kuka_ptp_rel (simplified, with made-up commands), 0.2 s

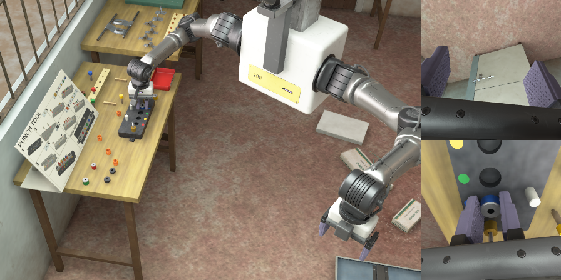R joints -46 49 32 121 -124 87 -34, 214 -523 43, 0 0 -100, 63 -78 0, 23. L joints 123 53 -119 63 108 -98 6, 577 511 436, 0 0 -100, 0 100 0, 94. Torso joints 366. Base. Camera 1327 685 1428, -57 -44 -70, -62 78 2

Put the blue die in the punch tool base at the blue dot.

R: PTP_REL {A1 0.24, A2 -0.08, A3 -0.78, A4 -0.49, A5 -0.42, A6 -0.59, A7 -0.08}
R: GRIP(0.0)
L: PTP_REL {A1 0.01, A2 -0.02, A3 0.00, A4 -0.07, A5 -0.01, A6 -0.03, A7 -0.05}
